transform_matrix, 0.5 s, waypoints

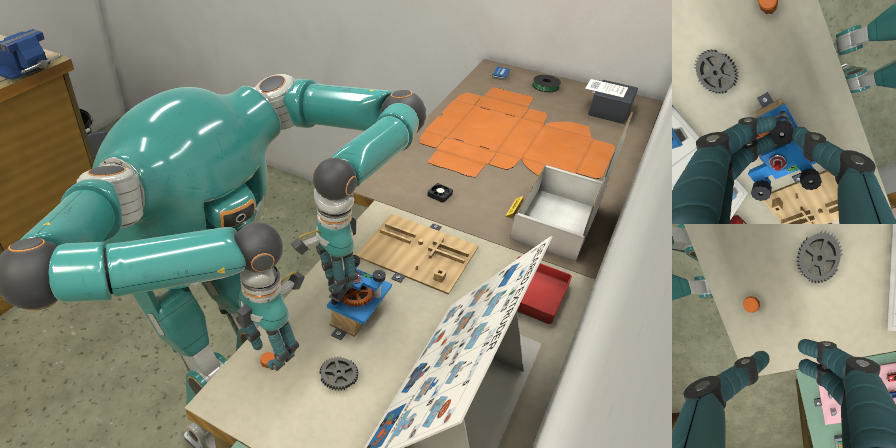R 461 -242 979, -1 0 -100, 100 -6 -1, 29, tips 0 -24 145, 12 22 146, -12 23 146. L 443 -32 972, 0 0 -100, -91 42 0, 16, tips 0 17 145, 12 -16 146, -12 -16 147. Base. Camera 937 -683 1783, -46 62 -64, 80 61 1
right matrix: 0.065 0.998 -0.015 0.461 0.998 -0.065 -0.001 -0.242 -0.002 -0.015 -1.000 0.979; gripper: 0.029; thumb: 0.000 -0.024 0.145; index: 0.012 0.022 0.146; middle: -0.012 0.023 0.146
left matrix: -0.421 -0.907 -0.002 0.443 -0.907 0.421 0.001 -0.032 0.000 0.002 -1.000 0.972; gripper: 0.016; thumb: 0.000 0.017 0.145; index: 0.012 -0.016 0.146; middle: -0.012 -0.016 0.147
base: 0.000 0.000 0.000

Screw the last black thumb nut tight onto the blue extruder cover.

right matrix: 0.065 0.998 -0.015 0.461 0.998 -0.065 -0.001 -0.242 -0.002 -0.014 -1.000 0.979; gripper: 0.030; index: 0.012 0.023 0.146
left matrix: -0.684 -0.730 -0.002 0.443 -0.730 0.684 0.001 -0.032 0.000 0.002 -1.000 0.973; gripper: 0.001; thumb: 0.000 0.001 0.138; index: 0.012 -0.004 0.141; middle: -0.012 -0.004 0.142
